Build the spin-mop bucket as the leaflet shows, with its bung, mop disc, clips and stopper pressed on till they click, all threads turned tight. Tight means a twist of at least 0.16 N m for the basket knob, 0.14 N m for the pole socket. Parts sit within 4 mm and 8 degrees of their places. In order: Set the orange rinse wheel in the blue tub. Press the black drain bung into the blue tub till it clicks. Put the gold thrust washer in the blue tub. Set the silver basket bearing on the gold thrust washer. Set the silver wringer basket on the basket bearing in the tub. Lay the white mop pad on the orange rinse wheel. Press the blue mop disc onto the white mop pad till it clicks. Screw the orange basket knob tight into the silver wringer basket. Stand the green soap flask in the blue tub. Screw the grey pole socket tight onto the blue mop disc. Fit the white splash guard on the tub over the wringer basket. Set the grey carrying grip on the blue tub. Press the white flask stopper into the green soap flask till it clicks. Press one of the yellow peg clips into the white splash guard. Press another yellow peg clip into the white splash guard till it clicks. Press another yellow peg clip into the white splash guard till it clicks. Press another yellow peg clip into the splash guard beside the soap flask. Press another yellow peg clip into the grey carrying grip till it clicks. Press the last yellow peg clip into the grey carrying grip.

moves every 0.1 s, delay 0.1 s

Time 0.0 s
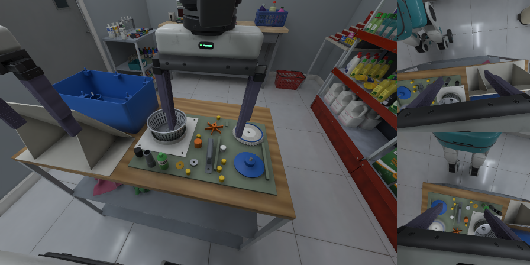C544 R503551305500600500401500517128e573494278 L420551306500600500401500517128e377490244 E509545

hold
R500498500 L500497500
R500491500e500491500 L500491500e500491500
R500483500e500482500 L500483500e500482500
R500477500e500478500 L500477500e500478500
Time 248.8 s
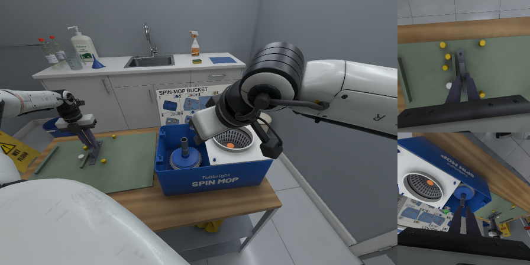C540 R501570326469582549415500447012e586518254 L368630376500600500597500525015e389535309 E534540

L500492499
Re500499500 L503487500500500500490e498493497
L506485499
L505482498
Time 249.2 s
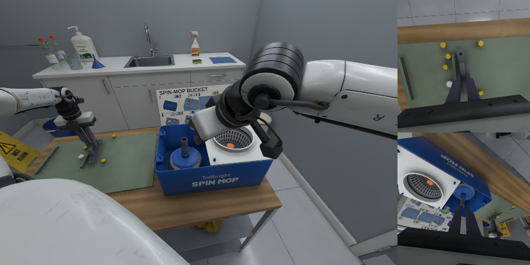C540 R501570326469582548415500447012e586518254 L370624376500600500597500525015e388532307 E534540

L506482496
L515481495499501500500
L525478493
L535477490500502500500
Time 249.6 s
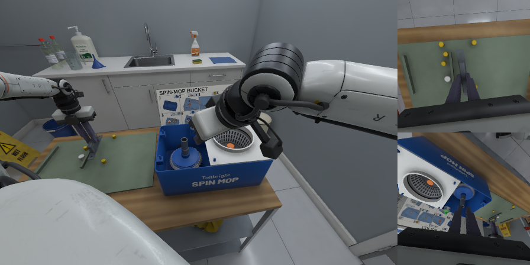C540 R501570326470582548415500447012e586518254 L378615373500600500597500524015e390519306 E534540

L542478488500502499500
L545479487
L546479487499502499500
L547478487
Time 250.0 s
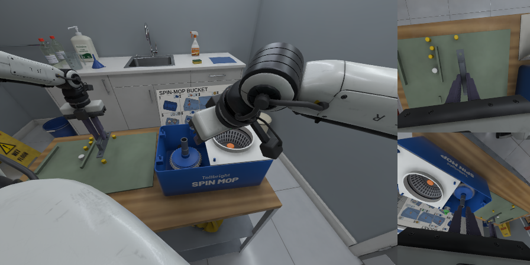C540 R501570326470582548415500447012e586518254 L396607368500600500598500522015e394503302 E534540

L547478487500502499500
L547479487500502499500
L546479487500502500500
L546479488499502500500
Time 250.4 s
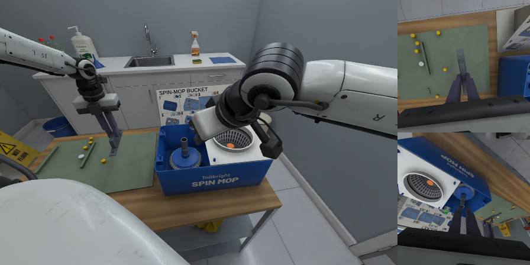C540 R501570326470582548415500447012e586518254 L419596362499600501598501519015e400492299 E534540

L547479488499502499500
L547479487500502499500e512486496
L546479487500502499500e506493497
L546478487499502499500e502499500
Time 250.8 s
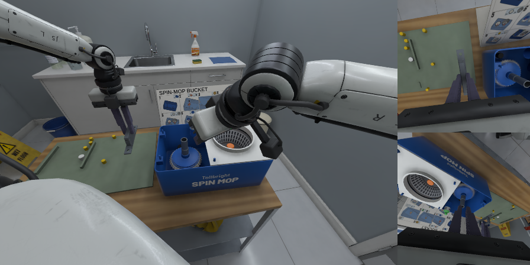C540 R501570326470582548415500447012e586518254 L437588357500600501599500516015e406485298 E534540

L546479487499502499500e502500504
L544482488500502499500e503502507
L542485489500502499500e505504510
L535493490e506506512
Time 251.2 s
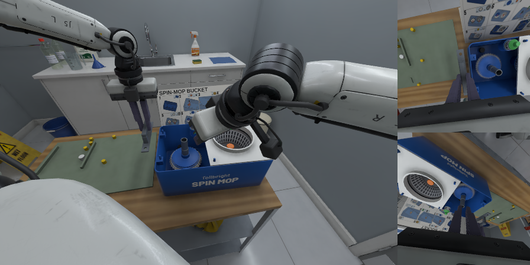C540 R501570326470582549415500447012e586518254 L457580351500600500599500513015e408486301 E534540

L527501493e508504511
L515506496500501499500
L506508499
hold
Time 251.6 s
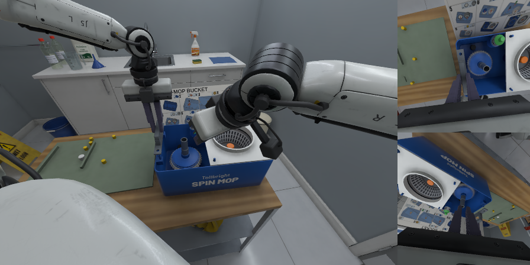C540 R501570326470582549415500447012e586518254 L464581349500600500599500512015e410487304 E534540

L500502500
hold
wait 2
L500501500
L500503500
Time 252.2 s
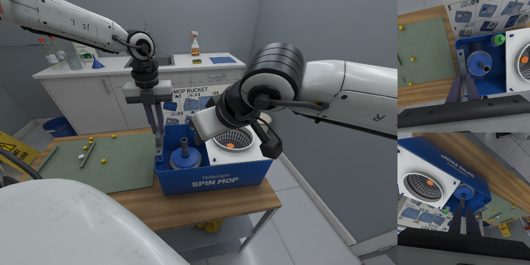C540 R501570326469582549415500447012e586518254 L465582349501600500599499512015e410487304 E534540

L500505499501499501500
L500505499
L500505500
L500506500
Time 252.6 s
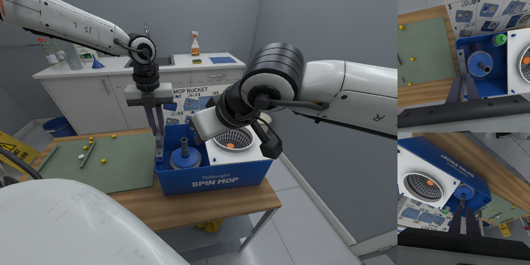C540 R501570326469582549415500447012e586518254 L465585349500600501599500513015e411487305 E534540

L500506500
L500505500
L500505499
L500506499
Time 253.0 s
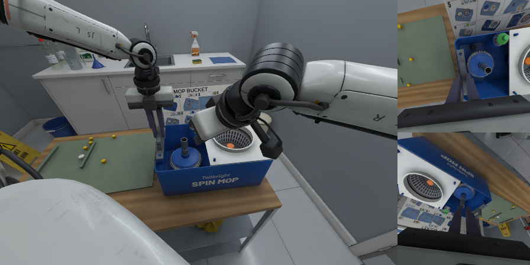C540 R501570326469582549415500447012e586518254 L465587349500600501599500513015e412488306 E534540

L500506500
L500505501
L500505500
L500503500
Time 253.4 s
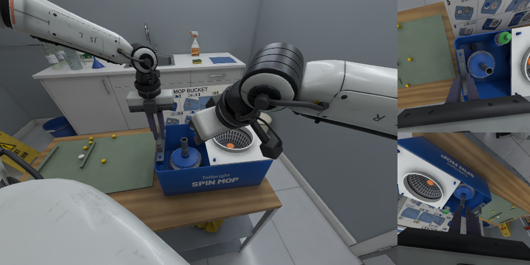C540 R501570326469582549415500447012e586518254 L465589349500600501599500513015e412488307 E534540

L500501500
L500499501
hold
L500500500
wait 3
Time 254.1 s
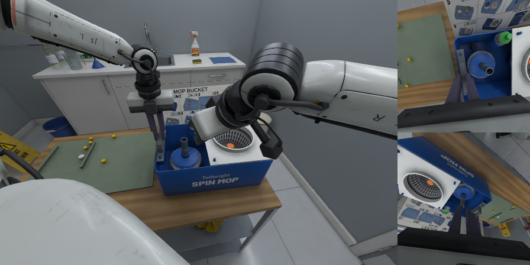C540 R501570326469582549415500447012e586518254 L465589349500600501599500513015e412488307 E534540

L500500500500500500524
hold
hold
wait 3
L500497500
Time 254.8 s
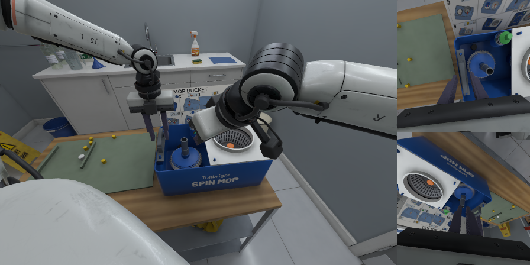C540 R501570326469582549415500447012e586518254 L465589349500600501599500513039e412488307 E534540

L500491500
L497484501500502500500
L491478501500504500500
L483480502500506500500
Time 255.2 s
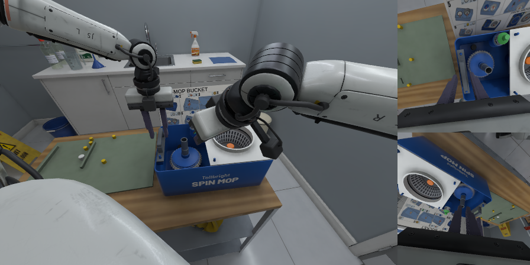C540 R501570326469582548415500447012e586518254 L463584349500600501599500511039e409487304 E534540

L474488504500510500500
L464499505500513500500
L457508506500516501500
L454515507500517501500
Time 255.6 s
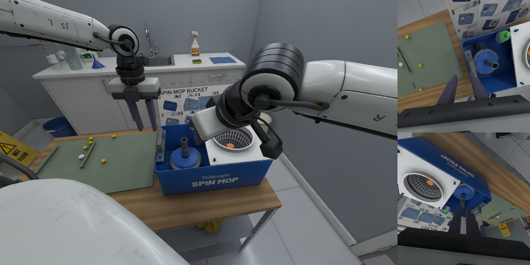C540 R501570326469582549415500447012e586518254 L450580351501600501600499494039e397494298 E534540

L453521507500518501500
L452524506500518501500
L452524507500518501500
L452524507500518501500
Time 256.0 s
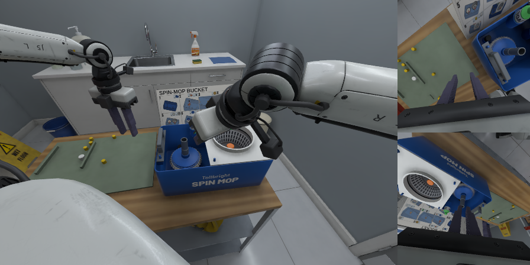C540 R501570326469582549415500447012e586518254 L430590354501600501594499467039e387503293 E534540

L452524507500518501500
L452524507500518501500
L452524506500518501500
L452524506500519501500
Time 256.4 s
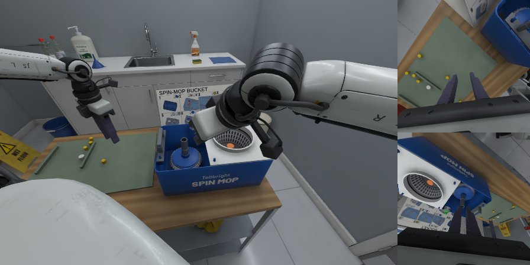C540 R501570326469582549415500447012e586518254 L408601357501600500582499442039e384507290 E534540

L452523507500519501500
L452523507500518501500
L453524507500518501500
L453524507501518501500
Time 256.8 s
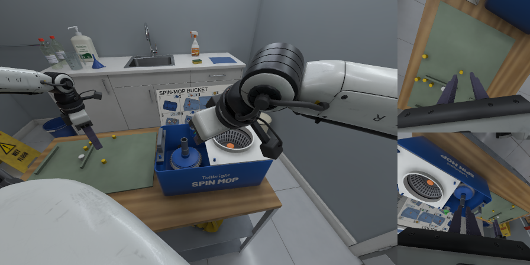C540 R501570326469582549415500447012e586518254 L387611360501600500562499422039e382514292 E534540

L453524506501518501500
L455522506500518501500
L459520506500516501500
L466518505500513500500
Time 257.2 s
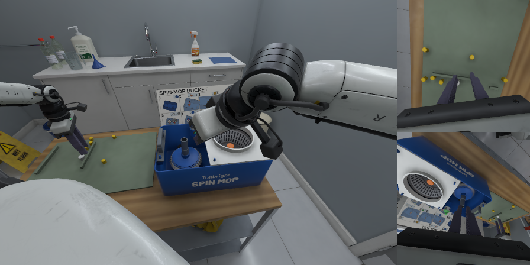C540 R501570326469582549415500447012e586518254 L367622363501600500539500408039e381524297 E534540

L474516504500510501500
L482513502500507501500
L490510501501504501500
L496507501
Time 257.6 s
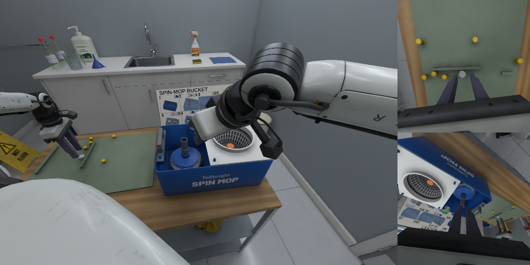C540 R501570326469582549415500447012e586518254 L357628364501600500526500404039e383531300 E534540

hold
L500500500500500500500
hold
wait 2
L500503501
